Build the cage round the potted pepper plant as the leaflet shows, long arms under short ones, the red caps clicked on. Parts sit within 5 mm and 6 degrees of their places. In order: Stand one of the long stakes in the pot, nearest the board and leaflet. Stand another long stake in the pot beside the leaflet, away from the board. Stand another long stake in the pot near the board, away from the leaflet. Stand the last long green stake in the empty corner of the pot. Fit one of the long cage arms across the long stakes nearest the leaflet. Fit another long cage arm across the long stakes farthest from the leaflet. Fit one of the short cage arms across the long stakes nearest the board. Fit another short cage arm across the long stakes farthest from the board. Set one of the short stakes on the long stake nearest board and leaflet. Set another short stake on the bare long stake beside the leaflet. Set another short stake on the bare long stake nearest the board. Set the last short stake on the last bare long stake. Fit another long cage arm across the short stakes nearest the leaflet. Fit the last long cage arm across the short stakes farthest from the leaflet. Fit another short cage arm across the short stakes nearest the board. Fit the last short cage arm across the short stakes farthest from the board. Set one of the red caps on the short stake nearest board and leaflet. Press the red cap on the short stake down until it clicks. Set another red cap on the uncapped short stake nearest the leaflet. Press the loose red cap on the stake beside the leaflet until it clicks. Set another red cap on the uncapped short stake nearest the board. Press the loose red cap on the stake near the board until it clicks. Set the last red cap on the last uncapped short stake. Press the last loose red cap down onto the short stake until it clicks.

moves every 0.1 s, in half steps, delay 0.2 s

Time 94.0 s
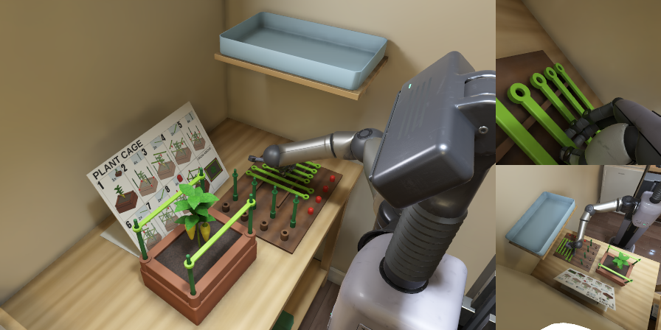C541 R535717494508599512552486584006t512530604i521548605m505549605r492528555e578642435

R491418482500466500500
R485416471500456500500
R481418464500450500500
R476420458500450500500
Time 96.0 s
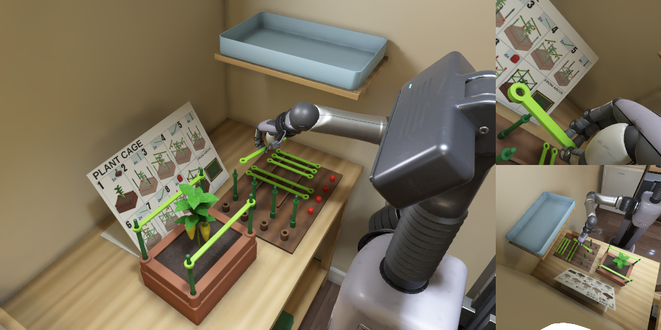C541 R512662457492599510433487573006t512530604i521548605m505549605r492528555e606636428

R461444436500450500500
R461446436500450500500
R461444436500448500500
R461444436499448498500e463478512
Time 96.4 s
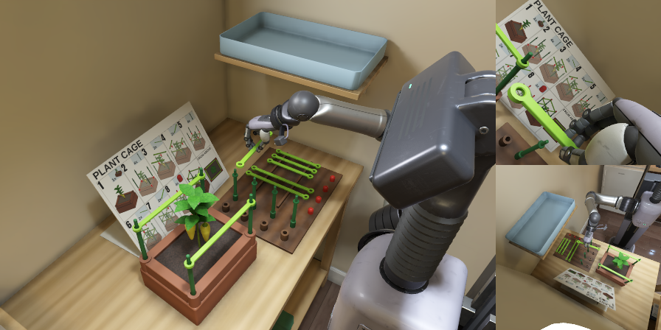C541 R506653446490599507415488551006t512530604i521548605m505549605r492528555e603633429

R462442438497450500500
R462442438497450500500
R462440441500450500500
R463436442500450500500
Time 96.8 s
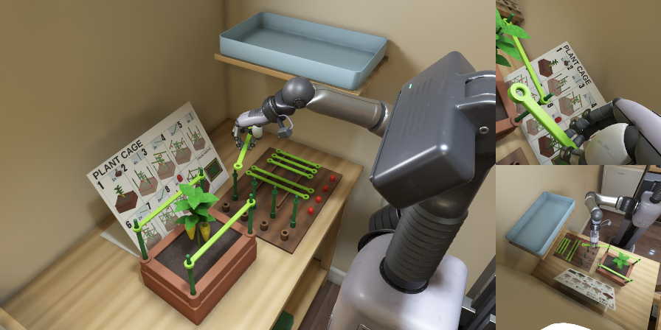C541 R498643435489599502403489520006t512530604i521548605m505549605r492528555e596628431

R465434444500450500500
R465436444500452500500
R465442444500452500500
R463458445500456500500
